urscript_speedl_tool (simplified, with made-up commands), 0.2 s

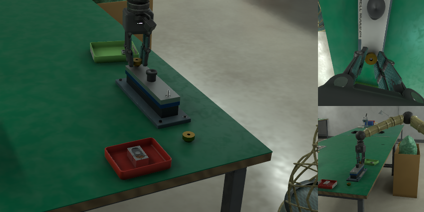R -40 622 1448, 0 100 0, -97 0 -24, 29. Base. Camera 716, 2 47 88, 100 -4 0

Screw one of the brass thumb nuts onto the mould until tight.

speedl(in_tool([0.000, 0.000, 0.000, 0.01, 0.00, 0.19]), a=5)
rq_move(255)
set_base([0.000, 0.000, 0.00])
